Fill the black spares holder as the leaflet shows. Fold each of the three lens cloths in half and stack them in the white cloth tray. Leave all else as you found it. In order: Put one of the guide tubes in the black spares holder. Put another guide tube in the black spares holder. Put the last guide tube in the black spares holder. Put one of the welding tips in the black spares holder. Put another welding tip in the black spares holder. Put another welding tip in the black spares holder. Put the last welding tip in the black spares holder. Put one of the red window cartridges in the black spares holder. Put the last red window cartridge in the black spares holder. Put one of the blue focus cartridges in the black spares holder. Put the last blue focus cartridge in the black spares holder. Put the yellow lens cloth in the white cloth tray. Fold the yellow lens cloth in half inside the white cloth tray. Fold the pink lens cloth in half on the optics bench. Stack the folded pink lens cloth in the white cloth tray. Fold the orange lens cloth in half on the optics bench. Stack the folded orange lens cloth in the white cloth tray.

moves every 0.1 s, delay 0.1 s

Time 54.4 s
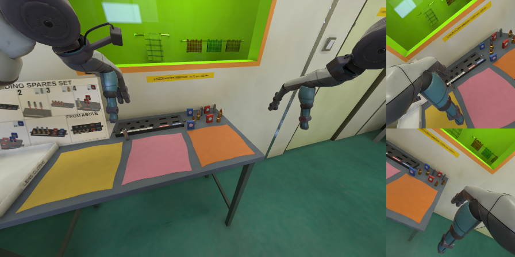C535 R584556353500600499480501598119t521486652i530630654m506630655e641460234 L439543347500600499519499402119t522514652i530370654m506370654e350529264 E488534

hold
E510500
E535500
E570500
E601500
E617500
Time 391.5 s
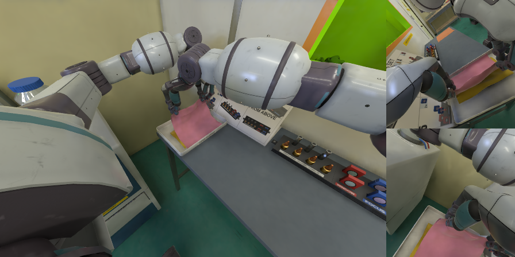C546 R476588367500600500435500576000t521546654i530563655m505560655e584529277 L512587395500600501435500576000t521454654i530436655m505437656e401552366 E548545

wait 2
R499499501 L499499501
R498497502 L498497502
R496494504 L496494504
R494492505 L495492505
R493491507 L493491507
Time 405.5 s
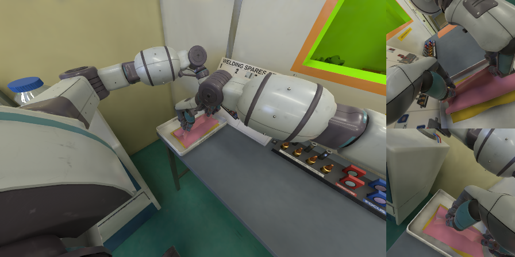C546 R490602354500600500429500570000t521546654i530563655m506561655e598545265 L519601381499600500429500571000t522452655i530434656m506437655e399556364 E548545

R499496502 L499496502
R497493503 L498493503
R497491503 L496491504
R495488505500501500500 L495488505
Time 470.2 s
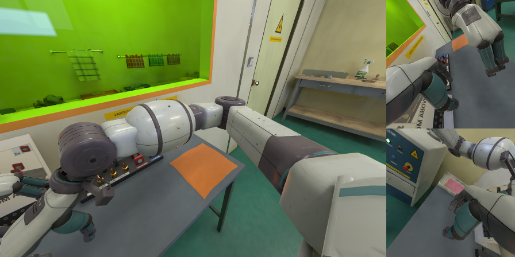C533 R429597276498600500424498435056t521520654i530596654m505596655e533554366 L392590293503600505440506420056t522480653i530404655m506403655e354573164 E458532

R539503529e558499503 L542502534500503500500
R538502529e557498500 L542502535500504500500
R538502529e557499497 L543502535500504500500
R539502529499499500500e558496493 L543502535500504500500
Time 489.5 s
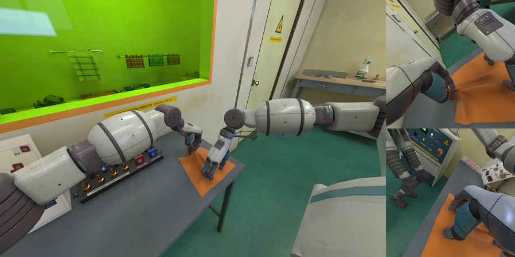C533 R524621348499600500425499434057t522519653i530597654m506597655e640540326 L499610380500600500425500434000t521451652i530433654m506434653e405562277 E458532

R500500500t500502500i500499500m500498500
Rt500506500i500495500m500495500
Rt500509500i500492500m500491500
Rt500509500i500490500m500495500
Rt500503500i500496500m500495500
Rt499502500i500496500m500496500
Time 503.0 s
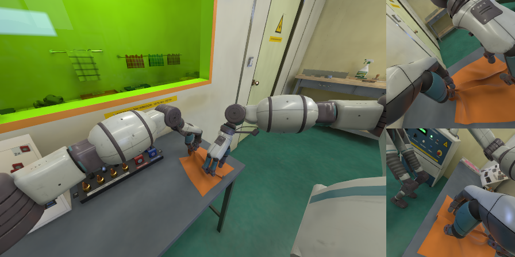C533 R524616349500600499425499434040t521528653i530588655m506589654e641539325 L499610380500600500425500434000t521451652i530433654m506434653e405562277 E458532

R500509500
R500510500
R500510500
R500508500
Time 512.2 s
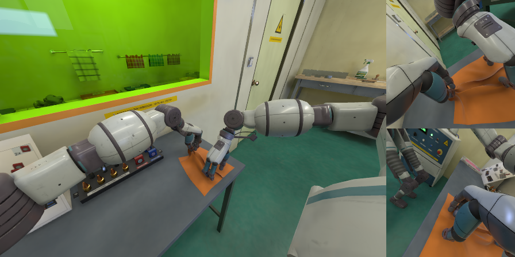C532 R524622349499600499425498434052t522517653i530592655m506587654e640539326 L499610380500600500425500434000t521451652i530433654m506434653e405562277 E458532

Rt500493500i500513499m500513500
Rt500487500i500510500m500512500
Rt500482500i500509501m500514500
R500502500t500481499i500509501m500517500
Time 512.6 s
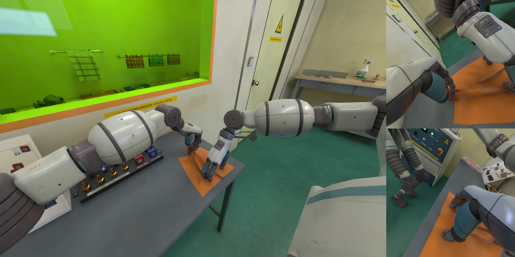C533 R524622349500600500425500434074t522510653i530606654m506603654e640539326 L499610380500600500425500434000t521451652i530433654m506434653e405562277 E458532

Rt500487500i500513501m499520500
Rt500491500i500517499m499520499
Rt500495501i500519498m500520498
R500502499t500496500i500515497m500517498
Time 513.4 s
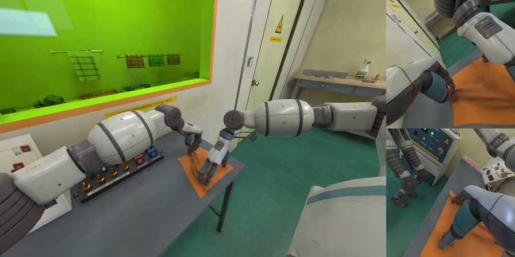C532 R524623349500600500425500434119t521492654i530628654m506635653e640539326 L499610380500600500425500434000t521451652i530433654m506434653e405562277 E458532

Rt500510502i500495502m500492502
Rt500508501
hold
Rt500506501i500497501
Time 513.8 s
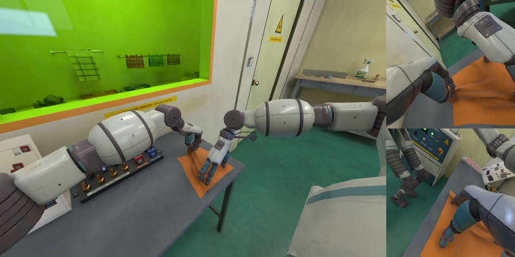C532 R524622349499600500425499434110t521497654i530625655m505630654e640539326 L499610380500600500425500434000t521451652i530433654m506434653e405562277 E458532

Rt500507502i500497501m500495501
Rt500507502
hold
hold
hold
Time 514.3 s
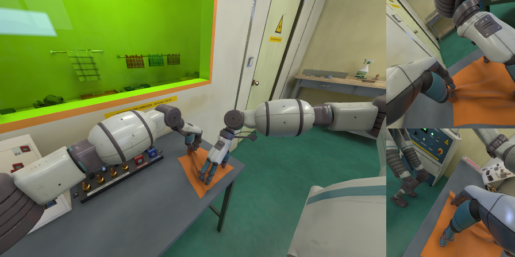C532 R524622349499600500425499434107t521499655i530623656m505629655e640539326 L499610380500600500425500434000t521451652i530433654m506434653e405562277 E458532

R500503500
Rt501505500
R500502500t501504500i500499500m500497500
Rt501502500i500501500
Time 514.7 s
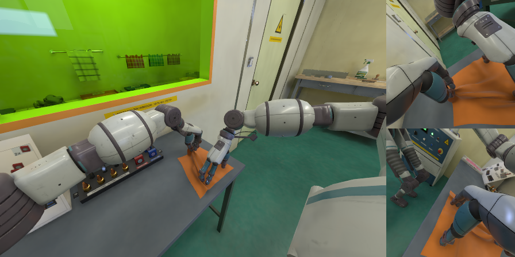C532 R524622349499600500425499434106t521500655i530623656m505629655e640539326 L499610380500600500425500434000t521451652i530433654m506434653e405562277 E458532

Rt501500500
Rt501499500
Rt501498499i500503499
Rt501497499m500501500
Ri500504499
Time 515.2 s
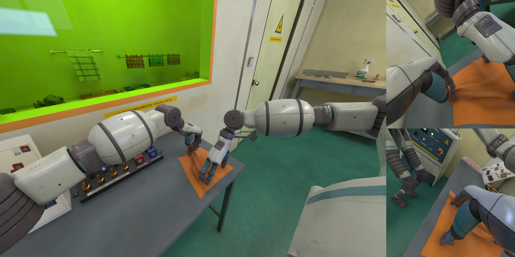C533 R524622349500600500425499434104t521499654i530622656m506626655e640539326 L499610380500600500425500434000t521451652i530433654m506434653e405562277 E458532

R500500500
R500499500t500498500
R500498500
R500495500t500495500i500499500m500498500
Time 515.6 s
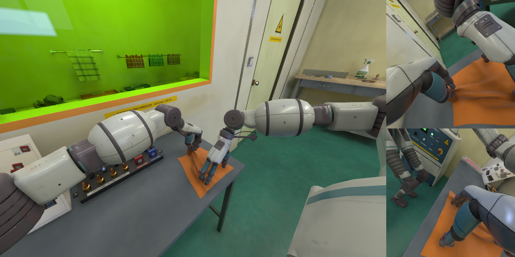C533 R524622349500600499425499434109t521497654i530626655m506627655e640539326 L499610380500600500425500434000t521451652i530433654m506434653e405562277 E458532

R500491500t500494500i500499500m500499500
R500492500
Ri500501500
hold
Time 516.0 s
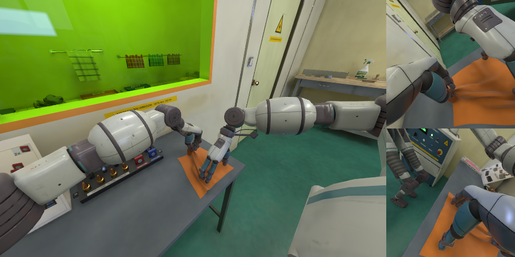C533 R524619349500600499425499434114t521491653i530625655m506626655e640539326 L499610380500600500425500434000t521451652i530433654m506434653e405562277 E458532

hold
R500500500
Rt500502500m500498500
Rt500506500i500496500m500494500
Rt500509500i500493500m500491500
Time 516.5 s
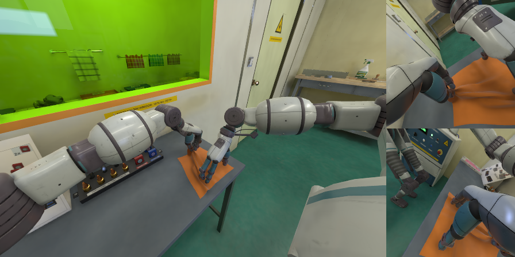C533 R524619349500600499425499434112t521492653i530625655m506625655e640539326 L499610380500600500425500434000t521451652i530433654m506434653e405562277 E458532

Rt500510500i500491499m500490500
Rt500510500i500491499m500489500
Rt500511500i500490500m500489500
Rt500511500i500490500m500489500
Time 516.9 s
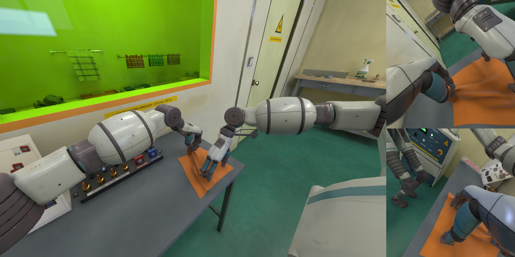C533 R524619349500600499425499434087t521505653i530613654m506612655e640539325 L499610380500600500425500434000t521451652i530433654m506434653e405562277 E458532

Rt500510500i500489500m500489500
Rt500509500i500489500m500489500
Rt500509500i500489500m500489500
Rt500509500i500489500m500489500
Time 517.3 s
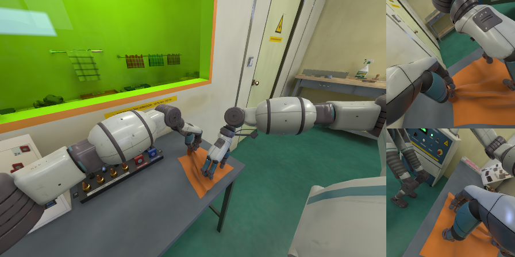C533 R524619349500600499425499434061t521517653i530599655m506598655e640539325 L499610380500600500425500434000t521451652i530433654m506434653e405562277 E458532

Rt500509500i500489500m500489500
Rt500509500i500489500m500489500
Rt500510500i500490500m500494500
Rt500511500i500494500m500494500
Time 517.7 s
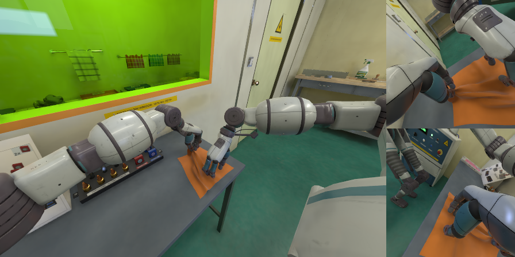C533 R524619349500600499425499434036t521528654i530585655m506584655e640539325 L499610380500600500425500434000t521451652i530433654m506434653e405562277 E458532

Rt500504500i500495500m500496500
Rt500504500
Rt500502499i500497499m500498499
R499500499t500501500i500499500m500499500
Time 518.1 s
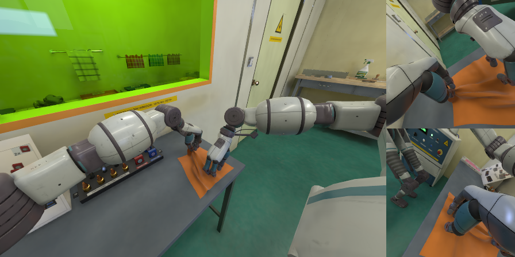C533 R524619349500600499425499434023t521535654i530579655m506579655e640539325 L499610380500600500425500434000t521451652i530433654m506434653e405562277 E458532

R498500499t500501500
R498500498
R497500498
R497500498500500501500
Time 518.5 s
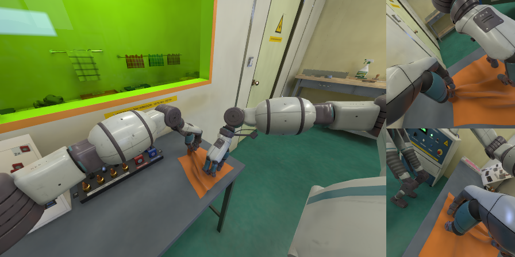C533 R524619348500600499425499434021t522537653i530579655m506579655e640539326 L499610380500600500425500434000t521451652i530433654m506434653e405562277 E458532

R496500498
R497500497
R496499497
R496499497
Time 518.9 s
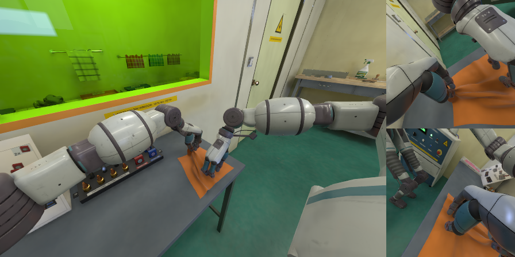C533 R522619347499600500425499434021t522537653i530579655m506579655e640539326 L499610380500600500425500434000t521451652i530433654m506434653e405562277 E458532

R496500497
R496500497499500500500
R496500497
R496500497
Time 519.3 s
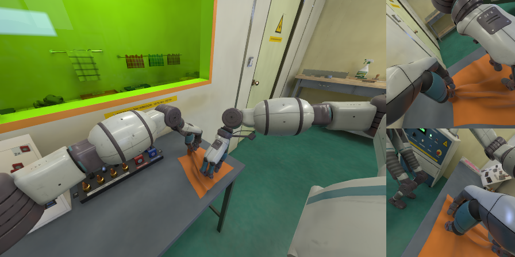C533 R521619346499600499425498434021t522537653i530579655m506579655e639540327 L499610380500600500425500434000t521451652i530433654m506434653e405562277 E458532

R497500497
R497499498
R498499498
R498500499
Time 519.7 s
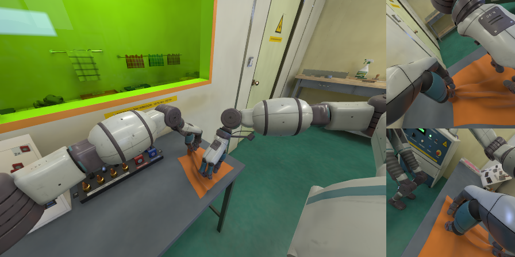C533 R519619345499600499425498434021t522537653i530579655m506579655e638540328 L499610380500600500425500434000t521451652i530433654m506434653e405562277 E458532

R498500499
hold
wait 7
R500501500
R500503500
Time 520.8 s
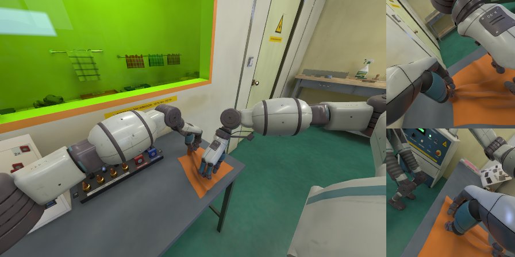C533 R519619345499600499425498434021t522537653i530579655m506579655e638540328 L499610380500600500425500434000t521451652i530433654m506434653e405562277 E458532

R500504500
R500505500
R500505500
R500505500
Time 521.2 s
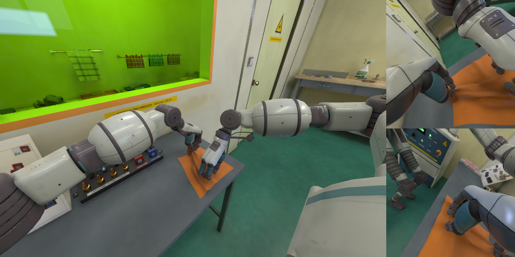C533 R519620345499600499425498434021t522537653i530579655m506579655e638540328 L499610380500600500425500434000t521451652i530433654m506434653e405562277 E458532

R500504500
hold
hold
hold
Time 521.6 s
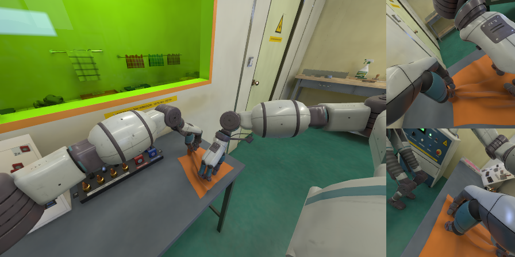C533 R519622345499600499425498434021t522537653i530579655m506579655e638541329 L499610380500600500425500434000t521451652i530433654m506434653e405562277 E458532

R500501500
hold
R500502500
R500503500
hold
R500502500
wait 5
R500502500500500500500
R500503500
hold
hold
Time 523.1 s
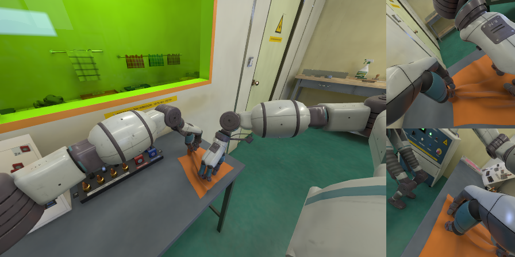C532 R519622345499600499425499434021t521537653i530579655m506579655e637541329 L499610380500600500425500434000t521451652i530433654m506434653e405562277 E458532

R500502500
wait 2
Rt500503500i500496500m500497500
Rt500505500i500494500m500494500
R500503500i500494500
Rt500506500m500496500
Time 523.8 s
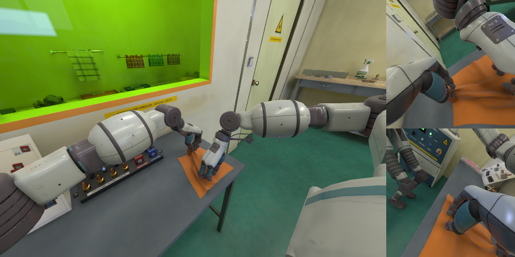C532 R519622345499600499425499434016t521538654i530575655m506575655e637541329 L499610380500600500425500434000t521451652i530433654m506434653e405562277 E458532

Rt501509498i500495499m500498499
R499503499t501516495i500490497m500495498
R499502499t501518495i500490497m500495498
Rt501510497i500495498m500497499
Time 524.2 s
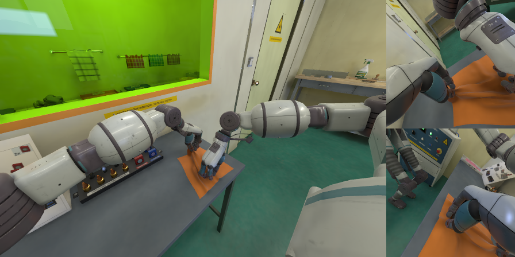C533 R519622345500600499425499434000t522548652i530567653m506570653e637541329 L499610380500600500425500434000t521451652i530433654m506434653e405562277 E458532

R500501500t500502500i500499500
R500502500t500499500i499500500
Rt500498501i500501501m500501501
R500502500t500498501
Rt500497501i500502501
R500503500
hold
Rt500497501
hold
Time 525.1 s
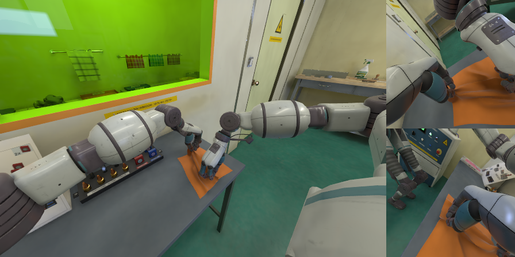C532 R519622345499600499425499434000t521548652i529567654m506569654e637541329 L499610380500600500425500434000t521451652i530433654m506434653e405562277 E458532

R500500500i501503501
hold
R500499501t500497501
R500495500
R500491500
R500488500i500503500m500502500
R500488500t500499500m500503500
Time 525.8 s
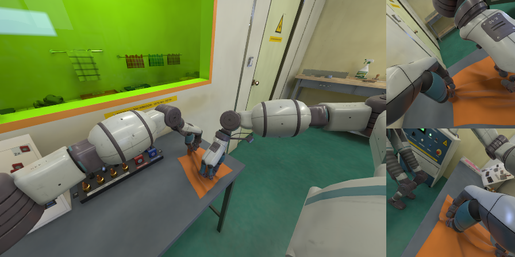C533 R519620344499600499425499434002t521546653i530569654m506569654e638540328 L499610380500600500425500434000t521451652i530433654m506434653e405562277 E458532

R500491500
hold
hold
hold
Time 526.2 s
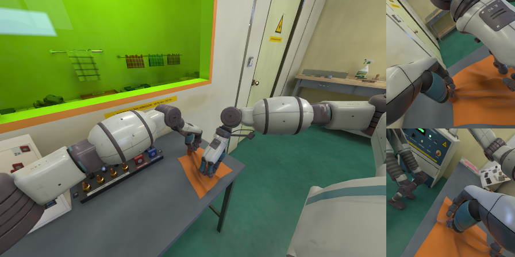C533 R519617345499600499425499434006t521545653i530571654m506572654e638540328 L499610380500600500425500434000t521451652i530433654m506434653e405562277 E458532

R500500500t500496500i500504500m500504500
R500499500t500492500i500508500m500507500
Rt500489500i500510500m500510500
Rt500489500i500511500m500511500
Rt500492500
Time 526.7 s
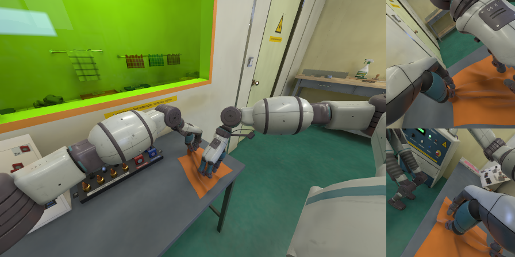C533 R519617345499600499425499434020t521538653i530578654m506579654e638540328 L499610380500600500425500434000t521451652i530433654m506434653e405562277 E458532

hold
hold
hold
hold
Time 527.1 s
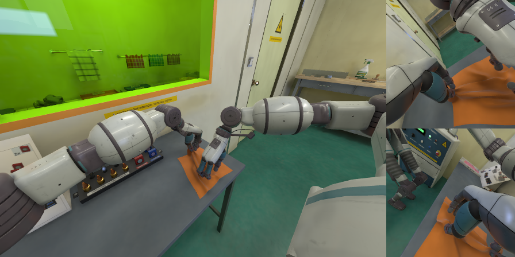C533 R519617345499600499425499434035t521530653i530586654m506586654e638540328 L499610380500600500425500434000t521451652i530433654m506434653e405562277 E458532

R500499500
hold
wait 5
R500500498499500501500
R500499496498500502500
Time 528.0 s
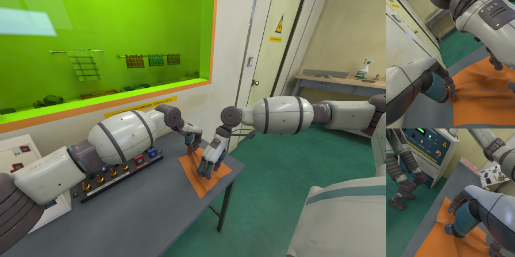C533 R519616345499600499425499434035t521530653i530586654m506586654e638540328 L499610380500600500425500434000t521451652i530433654m506434653e405562277 E458532

R500499493497500504500
R499499491496500505500
R499499488495500506500
R499499488495500506500
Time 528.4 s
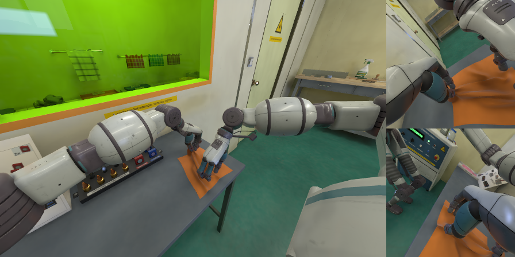C533 R518616341494600494425491434035t521530653i530586654m506586654e640539326 L499610380500600500425500434000t521451652i530433654m506434653e405562277 E458532

R499502489496500505500
R499505491497500504500
R499509494
R500511497499500501500
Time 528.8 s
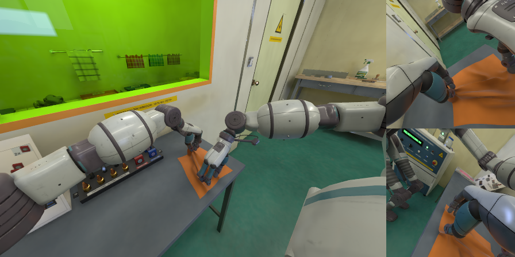C533 R517617337487599489426483435035t521530653i530586654m506586654e641538324 L499610380500600500425500434000t521451652i530433654m506434653e405562277 E458532

R500510499
R500507500
hold
hold
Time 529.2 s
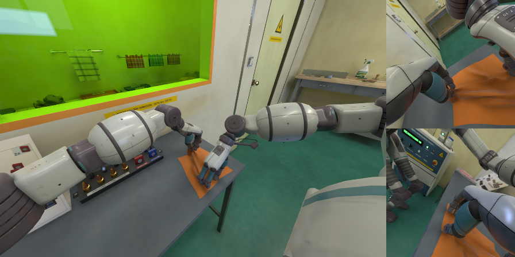C533 R517620336487598489426483435035t521530653i530586654m506586654e641538325 L499610380500600500425500434000t521451652i530433654m506434653e405562277 E458532

hold
R500500500
R500501500
hold
R500501500
R500501500
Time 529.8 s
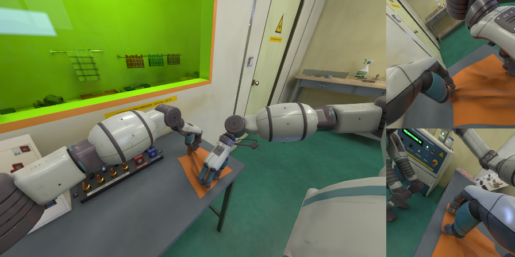C533 R517621336487599489426483435035t521530653i530586654m506586654e641538325 L499610380500600500425500434000t521451652i530433654m506434653e405562277 E458532

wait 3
Rt501499501m500500501 L500499499e498495500
L499497498e496490499
L498495497e495485499
L498493496e494484498
